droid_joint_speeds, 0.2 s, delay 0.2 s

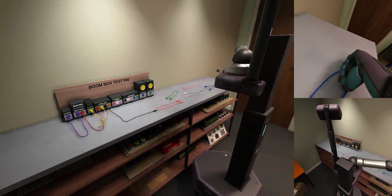R joints 68 86 20 48 101 -14 -84, 456 -632 1, 34 1 -94, 2 -100 0, 0, tips 18 37 107, 19 50 109, 6 45 63, -10 43 56, -22 42 51. Torso joints 806. Base. Camera -305 1047 515, 75 -54 -38, -59 -80 -3

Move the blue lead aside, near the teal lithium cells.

[0.00, 0.00, 0.00, 0.00, 0.00, 0.00, 0.00, 1.00, 0.000, -0.041, 0.006, -0.005, 0.056, 0.011, 0.000, 0.005, 0.015, 0.001, -0.001, 0.016, 0.003, -0.005, 0.015, 0.000, 0.000, 0.000, 0.00]
